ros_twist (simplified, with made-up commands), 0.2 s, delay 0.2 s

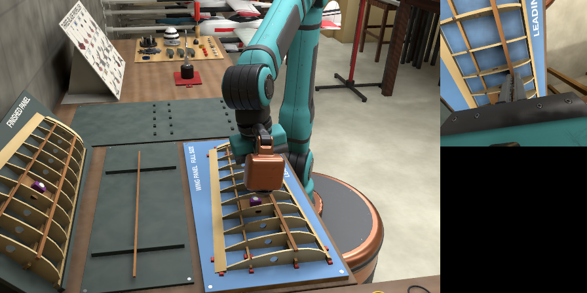R 299 449 36, -20 4 -98, -98 3 20, 5. Camera 536 1161 538, -16 -86 -49, -98 19 0

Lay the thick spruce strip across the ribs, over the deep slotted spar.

twist: {linear: {x: -0.005, y: 0.001, z: -0.002}, angular: {x: -0.02, y: -0.39, z: -0.01}}
gripper: {position: 0.000}
